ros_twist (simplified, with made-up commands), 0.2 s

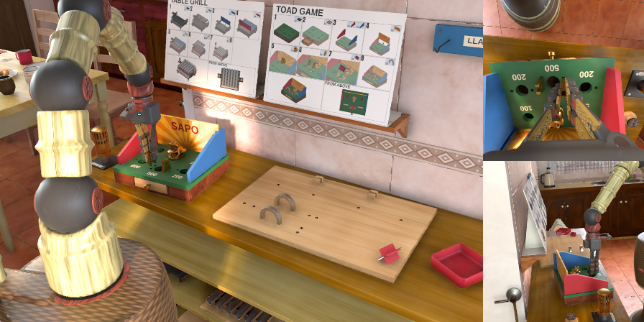R 634 129 106, 0 0 -100, 25 97 0, 8. Base. Camera -698 -598 829, 85 27 -46, 27 -96 -6

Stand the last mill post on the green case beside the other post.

twist: {linear: {x: -0.002, y: 0.000, z: -0.007}, angular: {x: 0.00, y: 0.00, z: 0.00}}
gripper: {position: 0.000}
cmd_vel: {linear: {x: 0.000, y: 0.000}, angular: {z: 0.00}}
